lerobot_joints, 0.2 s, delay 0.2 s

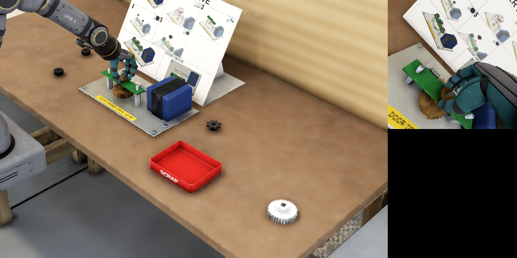R joints 14 15 13 119 -1 9 -4, 511 6 73, 0 0 -100, 100 4 0, 22, tips 12 20 104, 20 54 105, 5 55 105. Torso joints 536. Base. Camera -460 -1306 1058, 56 58 -58, 73 -68 2
{"j1.pos": 13.8, "j2.pos": 14.8, "j3.pos": 12.7, "j4.pos": 119.4, "j5.pos": -1.2, "j6.pos": 9.2, "j7.pos": -3.7, "grip.pos": 28, "thumb_x.pos": 12.5, "thumb_y.pos": 19.8, "thumb_z.pos": 104.5, "index_x.pos": 19.9, "index_y.pos": 53.9, "index_z.pos": 105.5, "middle_x.pos": 5.5, "middle_y.pos": 55.5, "middle_z.pos": 105.3, "t1.pos": 536.1, "forward.pos": 0.0, "left.pos": 0.0, "turn_left.pos": 0.0}

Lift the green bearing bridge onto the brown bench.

{"j1.pos": 14.3, "j2.pos": 13.9, "j3.pos": 13.2, "j4.pos": 119.4, "j5.pos": -0.8, "j6.pos": 10.2, "j7.pos": -4.1, "grip.pos": 5, "thumb_x.pos": 13.6, "thumb_y.pos": 37.2, "thumb_z.pos": 100.5, "index_x.pos": 19.0, "index_y.pos": 46.3, "index_z.pos": 103.1, "middle_x.pos": 5.0, "middle_y.pos": 46.0, "middle_z.pos": 102.4, "t1.pos": 536.1, "forward.pos": 0.0, "left.pos": 0.0, "turn_left.pos": 0.0}
